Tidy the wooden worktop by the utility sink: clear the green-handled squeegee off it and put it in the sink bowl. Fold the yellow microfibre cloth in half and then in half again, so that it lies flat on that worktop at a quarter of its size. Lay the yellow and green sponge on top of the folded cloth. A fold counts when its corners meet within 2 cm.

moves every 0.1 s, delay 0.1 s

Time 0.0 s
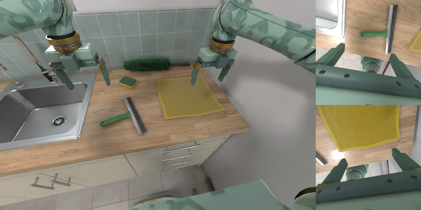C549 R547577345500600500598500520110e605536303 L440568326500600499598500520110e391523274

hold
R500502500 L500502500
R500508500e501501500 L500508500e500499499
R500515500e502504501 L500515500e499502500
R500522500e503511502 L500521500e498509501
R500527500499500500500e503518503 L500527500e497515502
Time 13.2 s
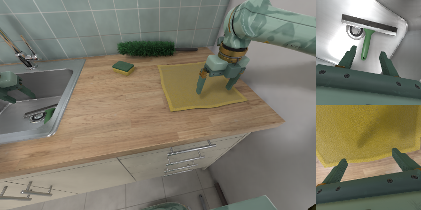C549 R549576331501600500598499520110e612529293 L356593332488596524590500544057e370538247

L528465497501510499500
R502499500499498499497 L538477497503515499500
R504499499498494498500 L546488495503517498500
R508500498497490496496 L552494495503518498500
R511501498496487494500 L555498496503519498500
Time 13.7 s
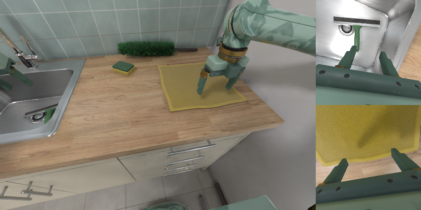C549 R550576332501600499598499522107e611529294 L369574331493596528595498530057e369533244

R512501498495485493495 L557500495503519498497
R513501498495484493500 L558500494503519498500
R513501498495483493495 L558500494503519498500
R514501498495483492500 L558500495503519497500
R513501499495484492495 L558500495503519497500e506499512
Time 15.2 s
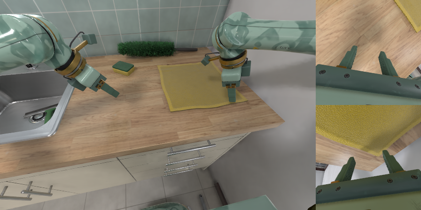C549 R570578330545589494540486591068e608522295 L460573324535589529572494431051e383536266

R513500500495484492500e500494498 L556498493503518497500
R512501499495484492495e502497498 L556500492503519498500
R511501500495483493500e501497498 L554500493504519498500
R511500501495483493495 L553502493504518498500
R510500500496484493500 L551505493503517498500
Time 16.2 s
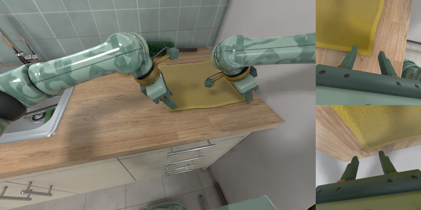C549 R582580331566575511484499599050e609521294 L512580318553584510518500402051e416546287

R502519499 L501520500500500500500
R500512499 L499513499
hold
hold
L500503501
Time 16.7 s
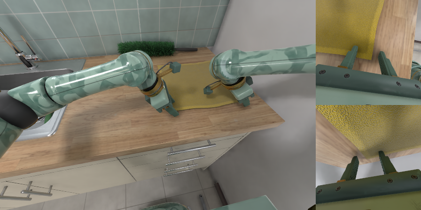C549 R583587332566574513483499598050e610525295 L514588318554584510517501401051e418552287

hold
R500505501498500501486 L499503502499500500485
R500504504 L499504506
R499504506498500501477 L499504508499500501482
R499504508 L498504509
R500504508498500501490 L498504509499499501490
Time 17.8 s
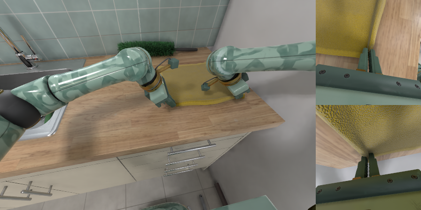C549 R582586336566574512482500598006e608526297 L513588323554584510517500401005e419552287

hold
R501504500500500501490 L499504502500500501490
hold
hold
R501497503500501501500 L499498503501500501500
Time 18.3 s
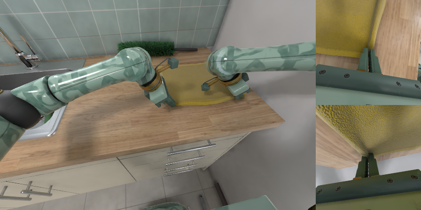C549 R582586336566574513482499598004e608526297 L513588323554583510517501401004e419552287

R500485507501501501500 L498486507504500502500
R498470516504500502500 L497472514508500502500
R495458524506500502500 L495460521510500502500
R493456534507500502500 L494459530512500502500
R492462543507500502500 L492463539512500502500
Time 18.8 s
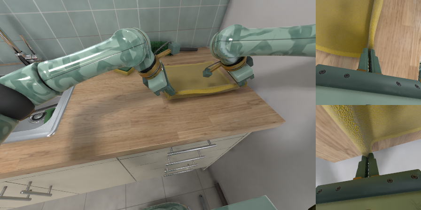C549 R581576342564575516483494598004e607521296 L512578328552583517517510402004e419546288

R492470550507500502500e481502515 L491470545512499502500e505490501
R491478554507499502500 L491477548512499502500e513490502
R490487556508499501500 L490486551513500502500e515495502
R490496557508499501500 L490494552513500502500e517500502
R491506551507500501500 L490504546511499502500e515506503
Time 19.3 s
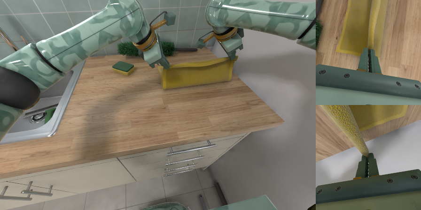C549 R575562371561575525483482597004e595522304 L506564354549580536515532407004e425539289

R493510540506500501500 L492507537509499501500
R496509524505499501500 L495506523507499501500
L498502509
R500501501
R500500500
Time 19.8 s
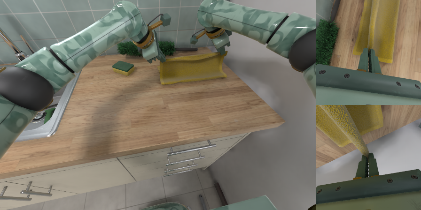C549 R572564385559575530483475595004e583528310 L504566367547576544515543411004e431541290

hold
hold
hold
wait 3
R499506507502500500500 L499504506503500500500
R497512515503501500500 L497509514505500500500
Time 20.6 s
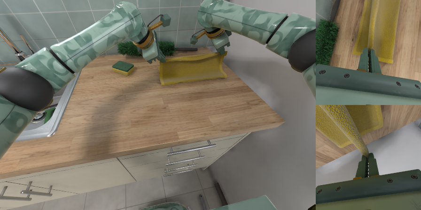C549 R572565385559575530483475595004e583528310 L504566367547576544515543411004e431541290

R496519521504500500500 L496515517507500501500
R496522522505500501500 L496518517508500501500
R497525520506500501500 L497522515509500501500
R497526517505500501500 L498523513508500501500
R498525513504499501500 L498522510507500501500
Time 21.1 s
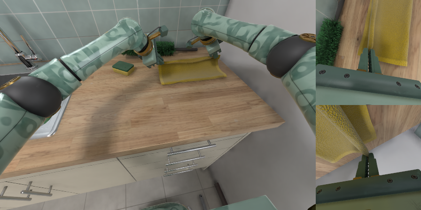C549 R570574395559573534484469594004e575535313 L502574375547571552515552416004e433547290

R499521508504499501514 L498518507506499501514
R500512504 L499510503504499501500
hold
L500500499
R500499500500500500531 L500499500500500500528
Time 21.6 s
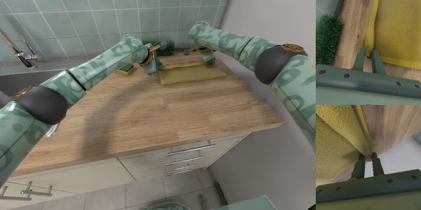C549 R569583399558572538484464592018e572540313 L501582379545568558514559421018e433552289

R499494505 L499493505
R498488511500500501507 L499485509500500500507
R498478511 L498477511
R499471506501501501500 L497471509500500499506
R501475499502505504500 L492468500499497498500
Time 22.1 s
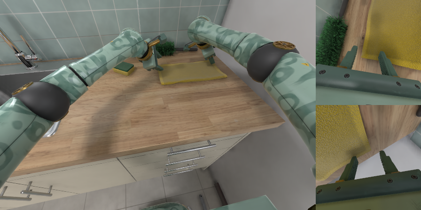C549 R569578402557573538484464592054e566538314 L501577382545568558514559420053e436548290

R502487495502509508500 L486471491497493496507
R502495493503511511500 L478478482495489493500e463492496
R501498492504513513500 L472484476494487491507
R502499492504514513500 L466490476493486491500
R502500493504514513500 L463496480492486491506
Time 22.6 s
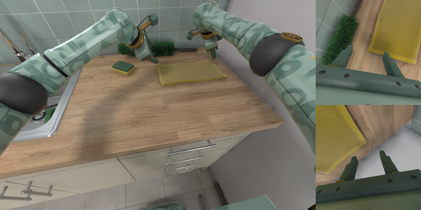C549 R570572401551579533504459591054e566534314 L492564377543567561531552420073e424543289

R501501494504513514500 L459501487492485490500
R501501495504513514500 L456503491492485490507
R502501495503513513500 L455504493492486490500
R502501496503514513500 L455505494493486490507
R501502497503514514500 L455505494493485491500
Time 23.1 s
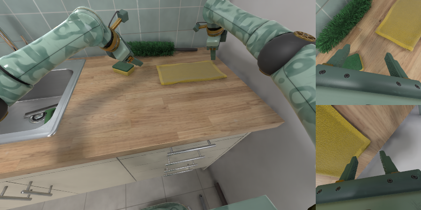C549 R570573398538588528536459584054e571533313 L471564370538568563559534427086e405545282

R501502498504513514500 L455504494493486491507
R503501497504513513500 L455504493492486491500
R503500496504513513503 L455505493492486491507e476499482
R502500495504514514500e521499495 L455504494493485491500e477498482
R501501494504514514500 L457504494494486491503
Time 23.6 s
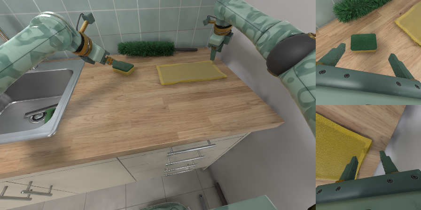C549 R571574397523594526562465571054e577534312 L450567367534570563579516440107e392547273

R502500493503513513500 L466503495495489493500
R502500493503513514500 L476502496496492495500
R502501494504513514500 L487501498
R502501495504513514500
R502501496504513513500 L500499500500500500500
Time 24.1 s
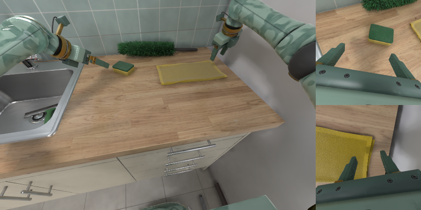C549 R572575394506596528584480550057e589535308 L432568365530571563590500457110e385547266

R501501496503514513500
R500501496503513514500 L501499499
R501502496504513514500
R503505495503511511500
R503510494502508508500
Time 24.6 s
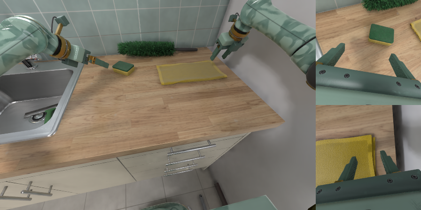C549 R572576392491593535596499528057e600538303 L432568365530571563590500457110e385547266

R502519496501504505500
R501526498
R500524499
R500517499
R500508499
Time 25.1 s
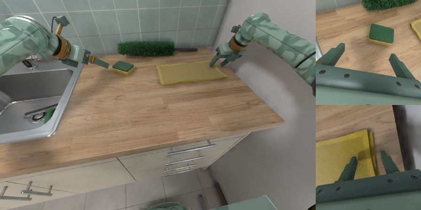C549 R573586391485591538598509518057e604544300 L432569365530571563590500457110e385547266

hold
hold
R497504498500500500483
R493505498500500500467
R489505497
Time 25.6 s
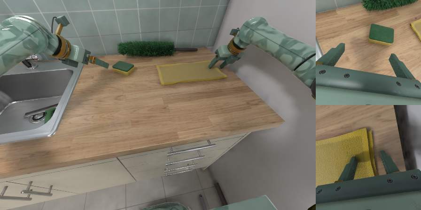C549 R573588391485591539598508518058e605545300 L432568365530571563590500457110e385547267

R490505498499500500490
R490505498499500500490
R490505498499500499491
R493506499499500499493
R497506499499500499495
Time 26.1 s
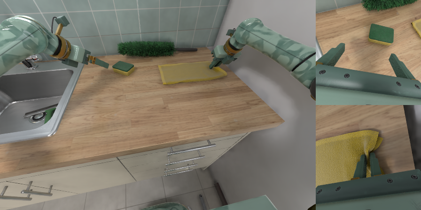C549 R569588390484590540598509518011e604545300 L432568365530571563590500457110e385547267

hold
R499504500
R496495499499499497500e497493502
R492484498500499494500e495487504
R484470497501500490500
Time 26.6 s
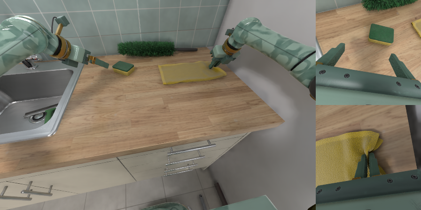C549 R568587390485591539598508518007e603544301 L432568365530571563590500457110e385547267

R476460496502500488500
R469460495502500487500
R464465494502500488500
R459471493502500488500
R456476492502500488500
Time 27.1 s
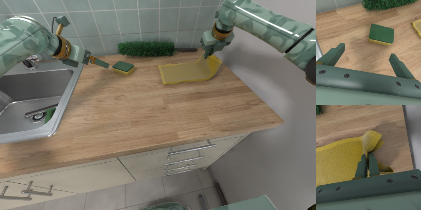C549 R554570387504591542598488518007e595534306 L432569365530571563590500457110e385547267

R453483492502500488500
R452490492502500488500
R452498492502500488500
R455504492502500488500
R464508493501500490500
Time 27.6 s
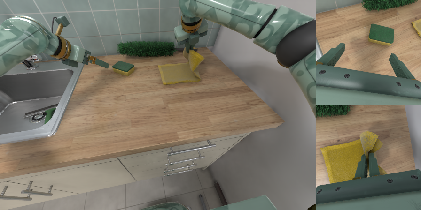C549 R530562383523586546593466517006e574527312 L432569365530571563590500457110e385547267

R475508495501499493500
R488505498
hold
R500499499500500500500
hold
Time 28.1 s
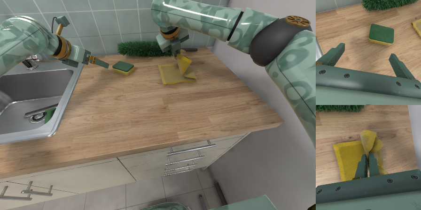C549 R519565381531582547589457517006e562527313 L432569365530571563590500457110e385547267

R500499499
hold
hold
hold
hold
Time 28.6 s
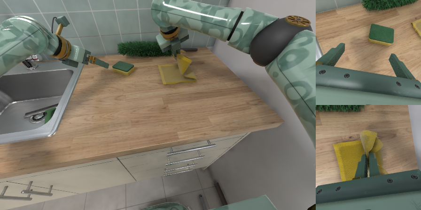C549 R519565381531582547589457517006e562527313 L432569365530571563590500457110e385547266

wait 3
R492505498501500496500
R484511497501500493500
R479518496501500491500
R480522497501501491500
R483526497502500491500
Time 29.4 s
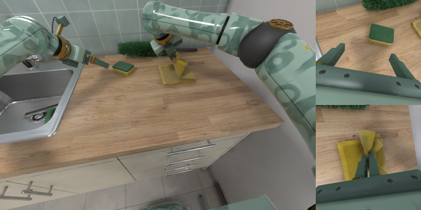C549 R514569380538579548585450516006e554529314 L432569365530571563590500457110e385547267

R485527497502500491500
R489525497502500492500
R492520498501500494518
hold
R502501499500500499517
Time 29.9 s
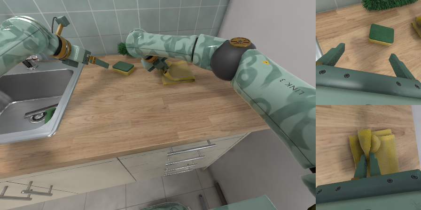C549 R507581379548572550577438514009e541537312 L432569365530571563590500457110e385547267

R507495500
R506496500
R496494500
R484493497
R477491495500500501500
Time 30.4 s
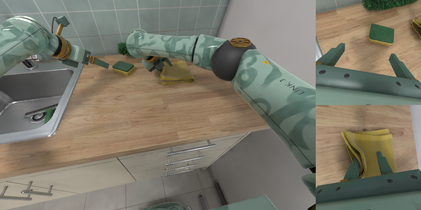C549 R507581379549571550576437514040e541536312 L431569365530571563590500457110e385547266

R477488495500500503505
R484478497499500508500e496484497
R494469499498500513500
R511464500498500515500
R527465501498500515500 L502500500
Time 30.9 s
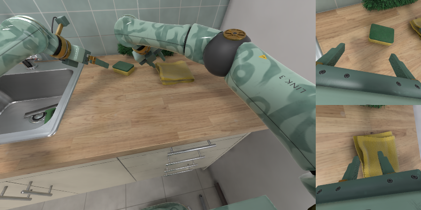C549 R498572377542577549583446515045e537530311 L432569365530571563590500457110e385547266

R540474499498500515500 L510502504
R547484497498500514500 L520505509
R550490495498500514500 L530507514
R551493494497500514500 L536509516499499500500
R551494493497500513500 L532507514
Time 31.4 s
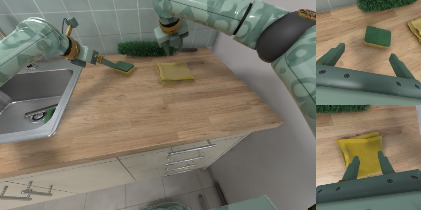C549 R515561377522586546593467517045e567524313 L437570367530571563590500457110e390548271

R551494493498500513500 L523505510
R549493493498500512500 L512502505
R546493493497500512500
R537494495498500510500
R527496496499500507500
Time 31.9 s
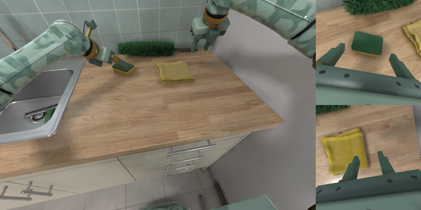C549 R543557375499591541598493518045e596528305 L449573373530572563591500458110e398548277

R514498498
R504499499499501501500
hold
hold
hold
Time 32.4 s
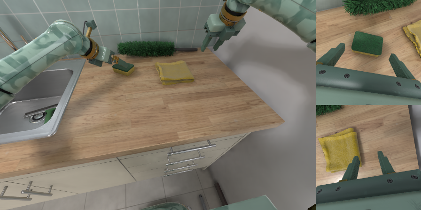C549 R550556374493591540598500518045e602529301 L449573373530572563591500458110e398548277

hold
L500499499
R500499499
L500498499
hold
L500499499
hold
R497500499500497500500
R492501499500493500500
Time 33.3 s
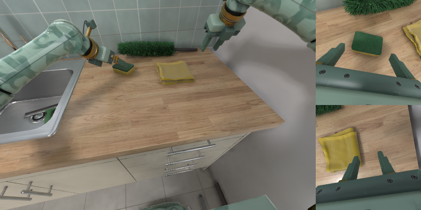C549 R550556374493591540598500518045e602529301 L449573373530572563591500458110e397548277

R485503500501488500505
R479505500501484500500
R475506500501482500504
R474506500500481500500
R474505500501481500503
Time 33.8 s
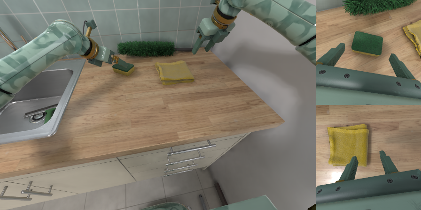C549 R541559374484591538592499539054e599532303 L449573373530572563591500458110e397548277

R474505499501481500500
R475505499501481500504
R475506500501480500500
R475506500501480500503
R475506499500481500500
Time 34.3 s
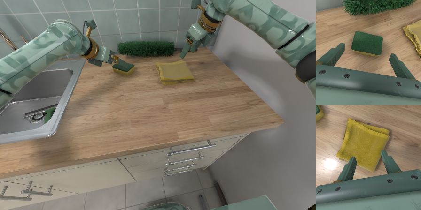C549 R527562374471591530570498571064e592536307 L449573373530572563591500458110e397548277

R475506499500481500504
R475505499501481500500
R475506499501481500503
R476506499501481501500
R475506499501481501504
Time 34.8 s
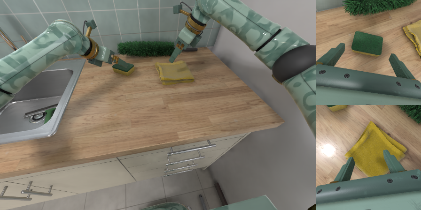C549 R513566373463591519541498591071e582539311 L449573373530572563591500458110e397548277

R476505499501481500500
R475506498501481500503
R476506498501481500500
R477506499501481500504
R478506499501481500500
